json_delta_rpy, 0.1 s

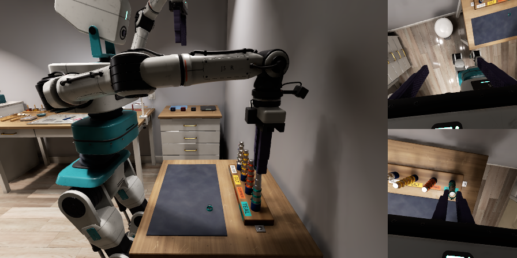R 624 -283 157, 0 0 -100, 9 -100 0, 19. L 340 180 514, 0 0 -100, 0 -100 0, 128. Base. Camera 511 -769 420, -12 94 -31, 99 12 -2

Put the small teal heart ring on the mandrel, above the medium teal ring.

{"right": {"position": {"x": 0.0, "y": 0.5, "z": -2.0}, "grip": 0.00}}
